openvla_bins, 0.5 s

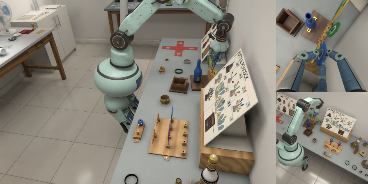R 465 -195 1290, 9 61 78, 99 1 -13, 0, tips 0 -8 146, 5 5 146, -5 5 146. Base. Camera 1650, -8 -80 -59

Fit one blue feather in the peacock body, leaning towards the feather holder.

131 138 144 127 128 126 38 128 128 128 128 128 128 128 128 128 128 128 128
